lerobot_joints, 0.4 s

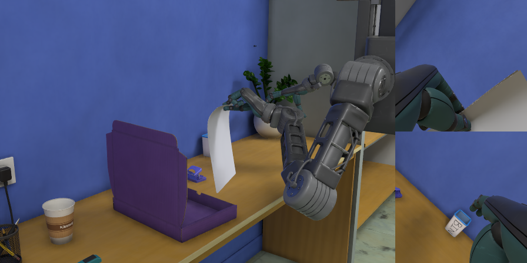R joints -2 53 3 135 42 -68 24, 485 -291 992, 25 5 -97, 95 21 25, 96, tips 15 -37 106, 21 130 107, 4 131 108, -12 130 104. L joints 6 40 -40 141 -62 -65 72, 485 177 1095, 93 15 -34, -34 -4 -94, 0, tips 15 -40 126, 16 -53 126, 6 -45 63, -10 -43 56. Torso joints 338. Base. Camera -281 1462 1374, 55 -80 -24, -82 -57 -1
{"right_j1.pos": -1.5, "right_j2.pos": 53.1, "right_j3.pos": 2.7, "right_j4.pos": 134.5, "right_j5.pos": 41.5, "right_j6.pos": -67.8, "right_j7.pos": 23.8, "right_grip.pos": 100, "right_thumb_x.pos": 14.7, "right_thumb_y.pos": -36.7, "right_thumb_z.pos": 106.0, "right_index_x.pos": 20.7, "right_index_y.pos": 129.6, "right_index_z.pos": 106.6, "right_middle_x.pos": 3.9, "right_middle_y.pos": 130.6, "right_middle_z.pos": 108.0, "right_ring_x.pos": -12.5, "right_ring_y.pos": 130.5, "right_ring_z.pos": 104.4, "left_j1.pos": 5.6, "left_j2.pos": 40.4, "left_j3.pos": -40.0, "left_j4.pos": 141.0, "left_j5.pos": -62.5, "left_j6.pos": -65.4, "left_j7.pos": 72.1, "left_grip.pos": 0, "left_thumb_x.pos": 14.6, "left_thumb_y.pos": -39.6, "left_thumb_z.pos": 126.0, "left_index_x.pos": 16.4, "left_index_y.pos": -52.6, "left_index_z.pos": 125.9, "left_middle_x.pos": 6.4, "left_middle_y.pos": -45.1, "left_middle_z.pos": 62.5, "left_ring_x.pos": -10.1, "left_ring_y.pos": -42.9, "left_ring_z.pos": 55.7, "t1.pos": 338.1, "forward.pos": 0.0, "left.pos": 0.0, "turn_left.pos": 0.0}

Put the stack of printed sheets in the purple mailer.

{"right_j1.pos": -1.5, "right_j2.pos": 53.1, "right_j3.pos": 2.5, "right_j4.pos": 134.5, "right_j5.pos": 41.3, "right_j6.pos": -67.8, "right_j7.pos": 23.8, "right_grip.pos": 100, "right_thumb_x.pos": 14.8, "right_thumb_y.pos": -36.8, "right_thumb_z.pos": 106.0, "right_index_x.pos": 20.6, "right_index_y.pos": 129.6, "right_index_z.pos": 106.5, "right_middle_x.pos": 3.9, "right_middle_y.pos": 130.6, "right_middle_z.pos": 108.1, "right_ring_x.pos": -12.4, "right_ring_y.pos": 130.4, "right_ring_z.pos": 104.0, "left_j1.pos": -7.5, "left_j2.pos": 67.1, "left_j3.pos": -18.6, "left_j4.pos": 139.8, "left_j5.pos": -55.1, "left_j6.pos": -51.8, "left_j7.pos": 101.4, "left_grip.pos": 0, "left_thumb_x.pos": 16.6, "left_thumb_y.pos": -61.8, "left_thumb_z.pos": 118.3, "left_index_x.pos": 20.3, "left_index_y.pos": -31.5, "left_index_z.pos": 117.2, "left_middle_x.pos": 6.4, "left_middle_y.pos": -44.4, "left_middle_z.pos": 63.1, "left_ring_x.pos": -10.0, "left_ring_y.pos": -42.3, "left_ring_z.pos": 56.2, "t1.pos": 338.8, "forward.pos": 0.0, "left.pos": 0.0, "turn_left.pos": 0.0}
